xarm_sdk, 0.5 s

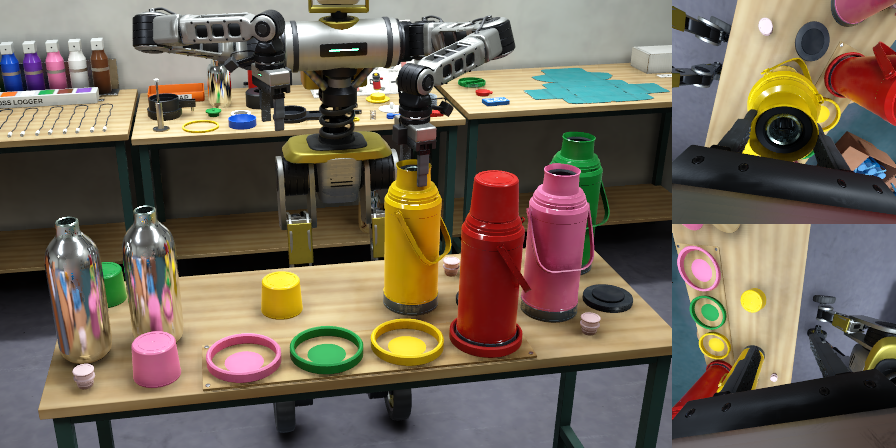R 360 -201 409, 0 0 -100, -96 -30 0, 68. L 509 87 316, 0 0 -100, 98 21 0, 71. Base. Camera 2176 -327 973, -90 13 -41, 15 99 -1
right.set_servo_cartesian([359.6, -201.0, 408.5, -179.7, 0.1, -72.8])
right.set_gripper_position(523)
left.set_servo_cartesian([508.6, 86.9, 315.9, -180.0, -0.1, 101.8])
left.set_gripper_position(551)
base.move(0.0, 0.0, 0.0)

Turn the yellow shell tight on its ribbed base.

right.set_servo_cartesian([360.3, -201.0, 408.3, -179.8, 0.1, -72.8])
left.set_servo_cartesian([508.5, 86.8, 309.6, -180.0, -0.1, 48.5])
left.set_gripper_position(473)
base.move(0.2, -0.1, 0.0)
